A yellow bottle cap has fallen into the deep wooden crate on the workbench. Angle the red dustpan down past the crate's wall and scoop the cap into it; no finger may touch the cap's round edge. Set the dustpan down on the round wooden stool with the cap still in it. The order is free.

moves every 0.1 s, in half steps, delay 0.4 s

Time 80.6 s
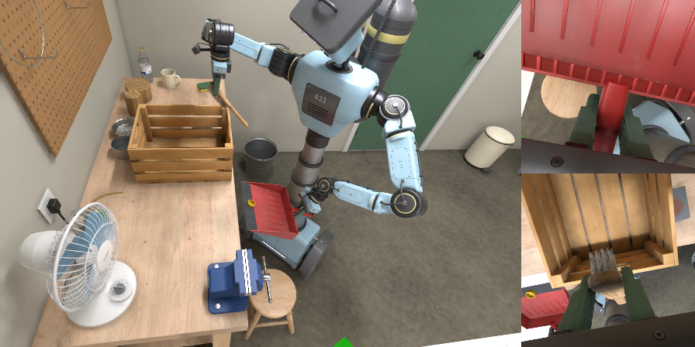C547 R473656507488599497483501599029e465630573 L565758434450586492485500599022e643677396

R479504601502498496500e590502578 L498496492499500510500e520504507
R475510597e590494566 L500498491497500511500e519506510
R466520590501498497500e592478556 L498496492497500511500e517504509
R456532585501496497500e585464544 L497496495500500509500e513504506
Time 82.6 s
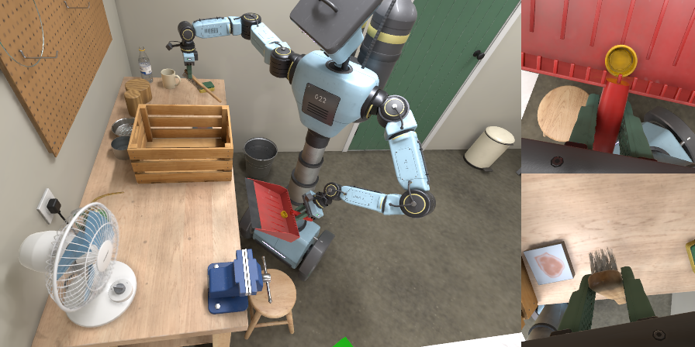C547 R430695591500600499473501596029e503632611 L564757431437577491485499599022e652678399

hold
hold
hold
R497508499500500500506
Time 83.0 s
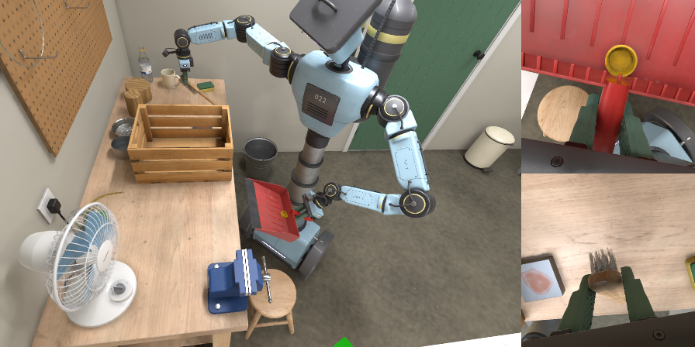C547 R424704594500600499472501596029e497635608 L564757431437577491485499599022e652678399

R492522498
R478536494499500503500
R466546492498500505500
R459552489498498508500
R456554488499498510500
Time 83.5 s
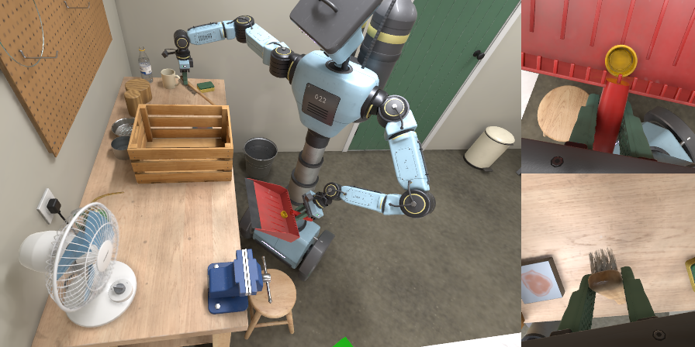C547 R424705594500600499472500596029e496635607 L564757431437577491485499599022e652678399

R459556489497500511500
R462558489497500511500
R466560492497500511500
R470558492497500511500
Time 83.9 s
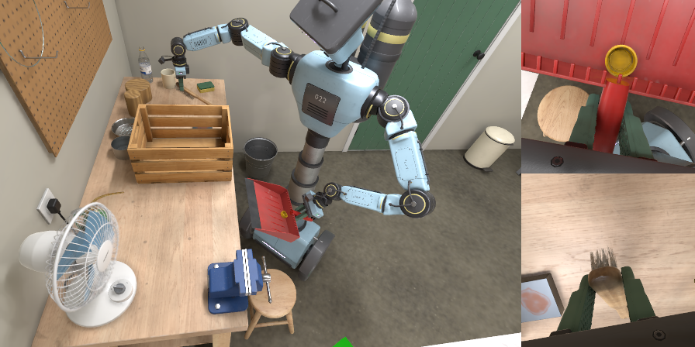C547 R417715592497600498472501596030e490638603 L564757431437577491485499599022e652678399

R475552493499500510500
R481546495499500510500
R485540497498500508500
R487534498498500505500
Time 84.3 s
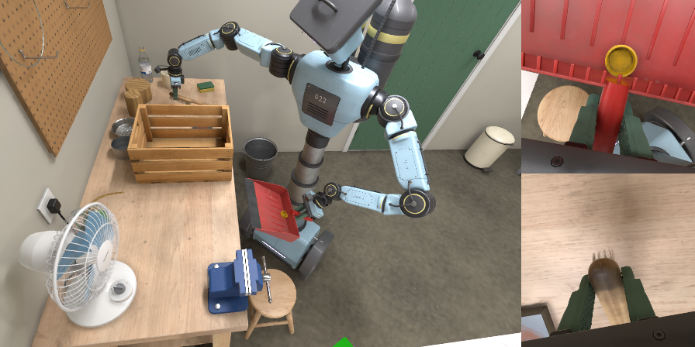C547 R409728589490599496472501596030e482641596 L564757431437577491485499599022e652678399

R492528498498498505500
R495522498
R497518502499500503500
R497514502
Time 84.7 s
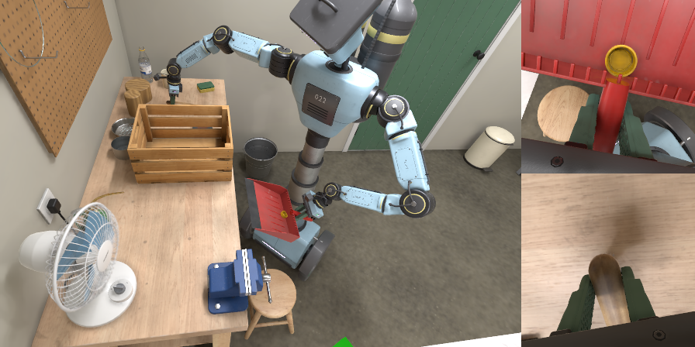C547 R404739588484599495472501596030e475643589 L564757431437577491485499599022e652678399

R498508501501500502500
hold
hold
R500500500500500500500
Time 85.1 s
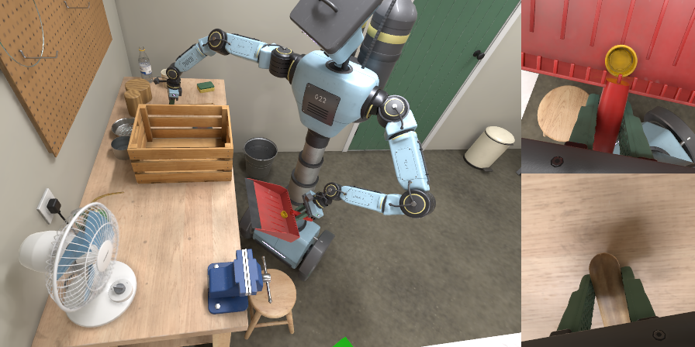C547 R403743588482598494472501596030e471643583 L564757431437577491485499599022e652678399

hold
hold
hold
R500500500500500500535 L506510494500500500500
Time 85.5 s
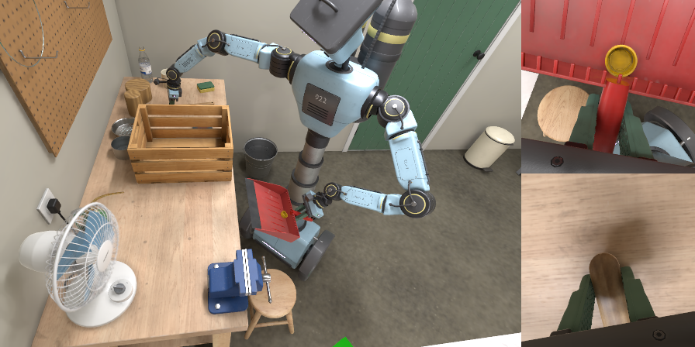C547 R403744588482598494472500596029e470643582 L565757431437577491485499599022e652678399

L515524487500500496500
L526542476500500491500
L532556468500500488500
R504490500 L539564464503500485500
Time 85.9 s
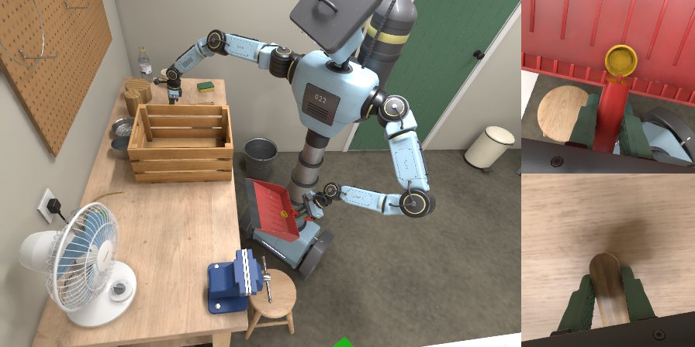C547 R403744588482598494471500596030e471643582 L565757431437577491485499599022e652678399

R509476500 L545566458504500482500e486492492
R514452501e540484553 L547560453503500480500e478486485
R515432503498500501500 L548556447503498477500e473486485
R520414507 L552556445504498475500e466486485
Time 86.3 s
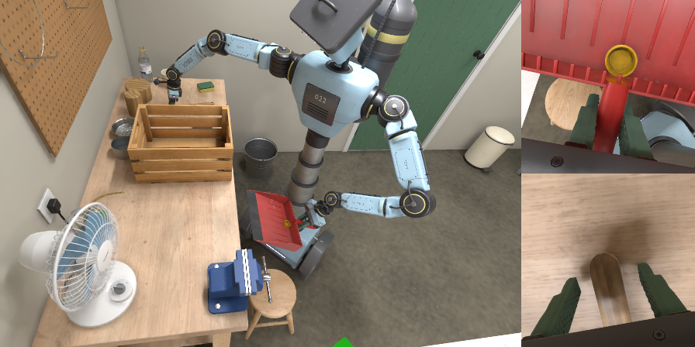C547 R403744588482598494471500596064e471643582 L571768425444582491485500599022e653678399

R525410507500502500500 L552554445503500473500e464490488
R531406510 L543552455503500473500e463502496
R535404510499502498500 L535552464504500475500e457512501
R539404512499502498500 L523552480505500476500e452522509
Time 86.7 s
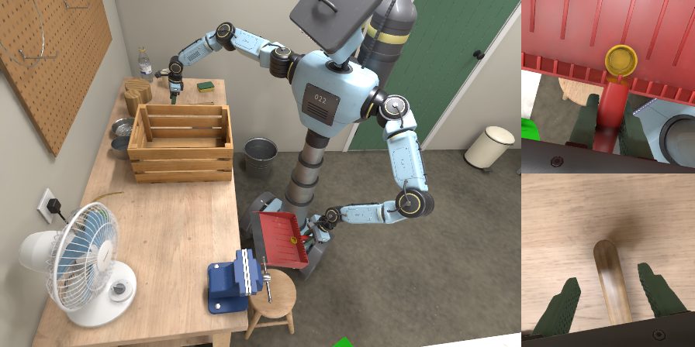C547 R406732588481598494471501596064e479640593 L581782414459591494484500599022e648676396

R542404513499502498500 L513548490503500477500e452526513
R542406513499502498500 L506536499502500483500e461524513
R541406511499502498500 L503522501501500490500e478516510
R541404511499502498500 L503508501e491510505
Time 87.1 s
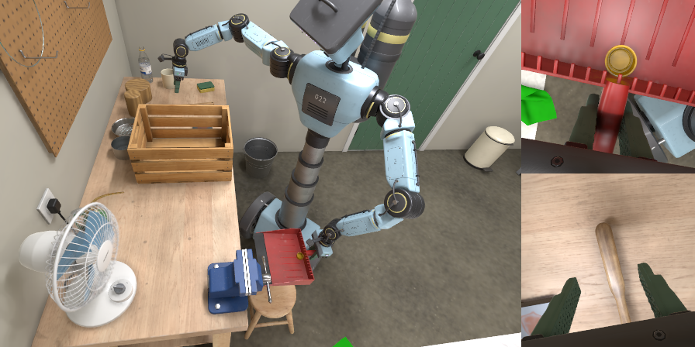C547 R413711591481598495473500596064e492633604 L590794405480598497484500599022e638675395

R538404511499502498500e543480515 L500500500e501504502
R534402508498504501500e536490512 Le504502500
R530400504e533488509
R527400503498502504500
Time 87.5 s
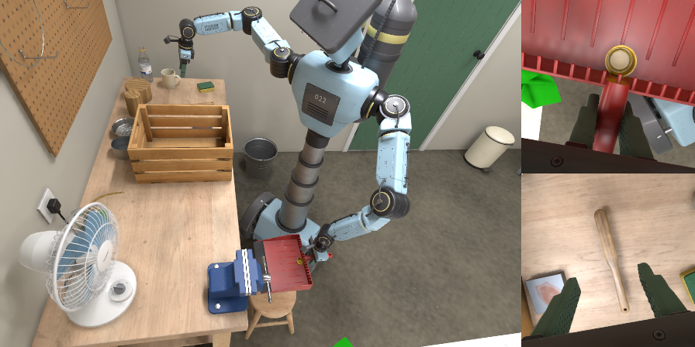C547 R422689594481598495475500597064e504626611 L591802404492600499484500599022e629680397

R524400502498502505500
R524402502498502505500
R522410502498502504500
R514434501
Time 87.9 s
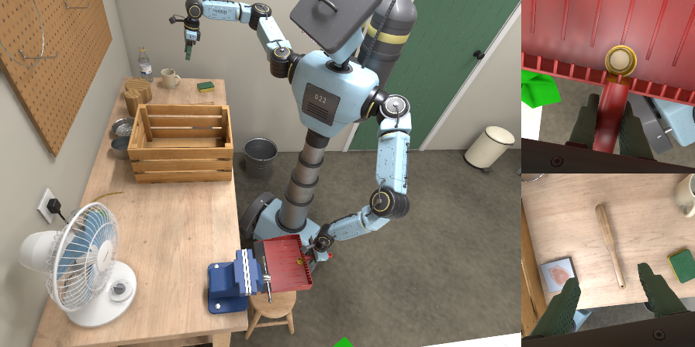C547 R430667596480598495477500597064e513622613 L592801404492600499484500599022e628680398

R509458500498502501500
R503480501
hold
R500502500
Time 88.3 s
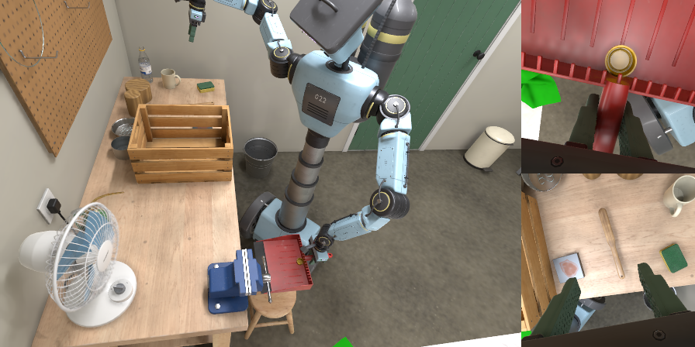C547 R435646597476597494479500598064e518616613 L592801404492600499484500599022e628680398

hold
hold
hold
L500502500
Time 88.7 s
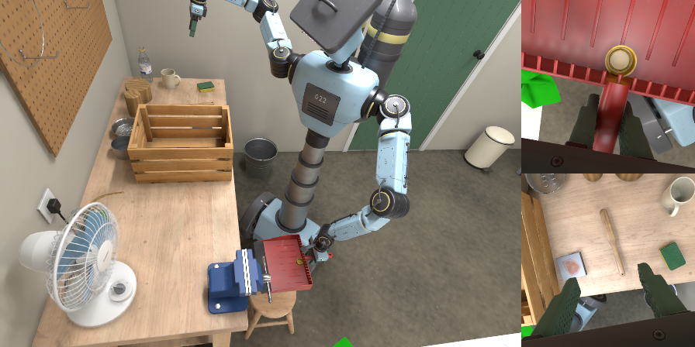C547 R436642597476597494479501598064e518614613 L592801404491600499484500599022e628680398

R500508500e500508500 L500508500e503510501
R500516500e500516500 L498514501e504518500
R501524502e500524500 L499522498e504524500
R501530502e500532500 L499528498e504532500
R500538500e500536500 L500536500e503538501
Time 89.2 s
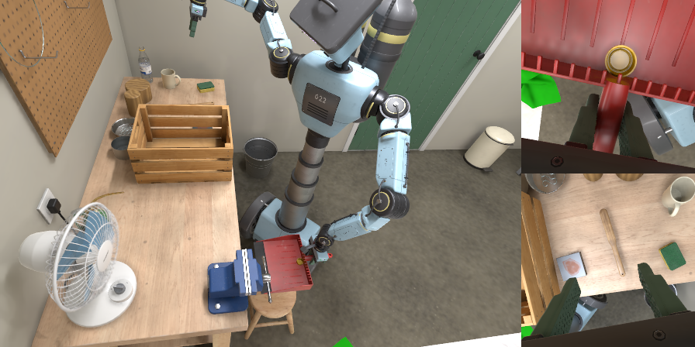C547 R436643597476597494479501598064e518614613 L592802404492600499484500599022e628680398

R500546500e500540500 L500544500e499544503
R500546500e501542502 L498546501e500546504
R500540500e500538500 L498538501e503542501
R500540500e500538500 L499538498e504540500
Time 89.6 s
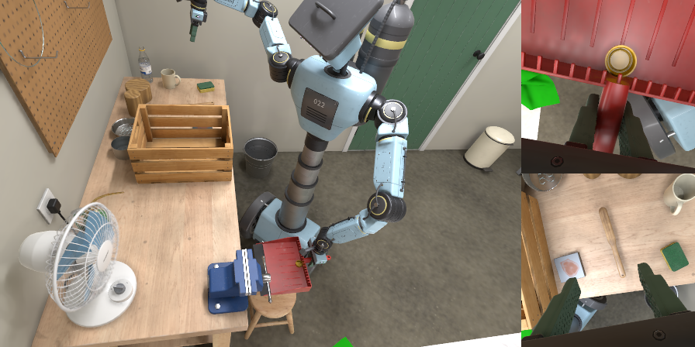C547 R436649597476597494479501598064e519620613 L592808404492600499484500599022e628685398

R500540500e500540500 L501538497e504540500
R500536500e500538500 L500536500e504538500
R500536500e500536500 L498536501e504538500
R501538502e500538500 L499536498e504538500
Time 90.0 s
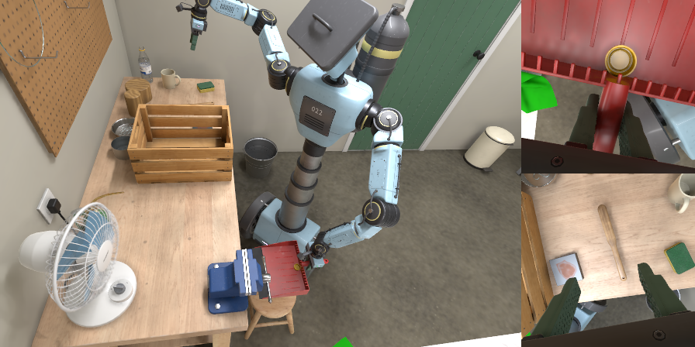C547 R436659597476597494479501598064e519628613 L591818404491600499484500599022e628695398

R501536502e500538500 L499534498e504538500
R500536500e500536500 L499534498e504536500
R500536500e500536500 L500534500e504538500
R500536500e500536500 L500536500e504538500
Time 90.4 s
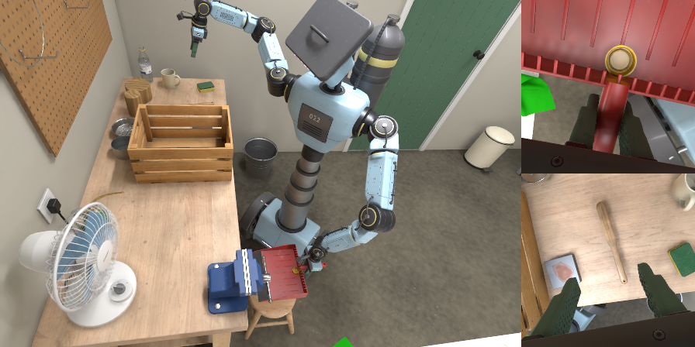C547 R436667597476597494479501598064e519637613 L592827404492600499484500599022e628703399

R500538500e500536500 L500536500e503538498
R500538500e500538500 L500536500e503538498
R500536500e500538500 L497534499e504538500
R500536500e500536500 L499536498e504538500
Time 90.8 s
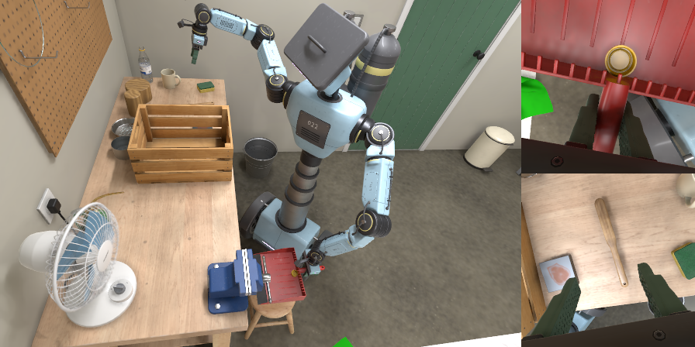C547 R436675597476597494479501598064e519645613 L592835404492600499484500599022e628711399

R500538500e500538500 L500536500e504538500
R500538500e500538500 L500536500e504538500
R498536501e500536500 L499534498e504536500
R500536500e500536500 L499534498e504536500
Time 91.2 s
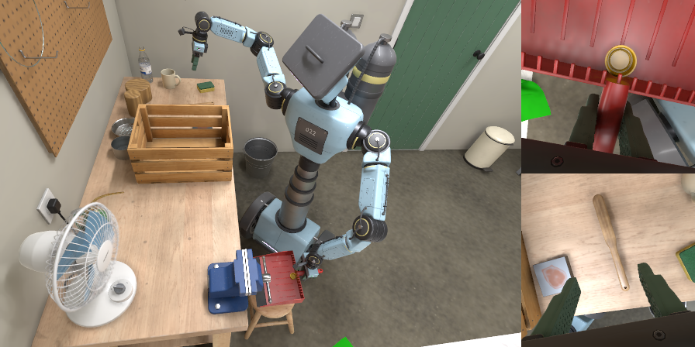C547 R436684597476597494479501598064e519654613 L591843404492600499484500599022e628720399

R500536500e500536500 L498534501e503536498
R501538502e500538500 L498536501e503538498
R501538502e500538500 L499538498e504540500
R500536500e500538500 L499536498e504538500
